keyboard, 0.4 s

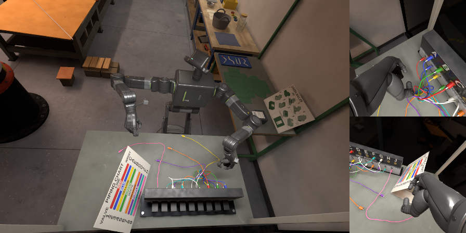R -86 894 488, 36 93 -6, -14 0 -99, 15, tips 17 26 106, 17 68 108, 7 43 74, -10 40 66, -22 39 60. L 467 1005 318, -41 86 -30, -91 -40 9, 15, tips 17 -26 106, 17 -68 108, 6 -43 74, -10 -40 66, -21 -39 60. Base. Camera 2057, 12 81 57, 99 -15 0

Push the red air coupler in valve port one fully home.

R> w1 L> d70 f46 s17 q5 j12
